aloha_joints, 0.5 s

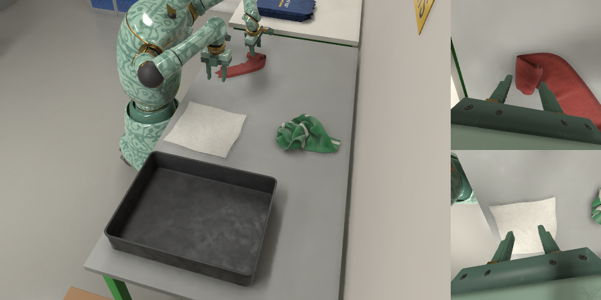R joints 155 56 -102 114 -104 129 -78, 457 -261 201, 0 0 -100, 100 0 0, 49. L joints 137 36 -109 113 -121 117 19, 524 204 69, 9 31 -95, -23 -92 -32, 56. Torso joints 122. Base. Camera 816 -1437 1063, -18 67 -72, 96 27 1
[2.399, 0.627, -1.900, 1.977, -2.113, 2.048, 0.326, 0.51, 2.709, 0.981, -1.784, 1.990, -1.815, 2.252, -1.356, 0.45, 0.122, 0.000, 0.000, 0.000]

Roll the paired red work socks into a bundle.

[2.317, 0.851, -1.769, 1.862, -1.931, 1.936, 0.209, 0.51, 2.710, 0.979, -1.784, 1.990, -1.816, 2.253, -1.356, 0.45, 0.122, 0.000, 0.000, 0.000]
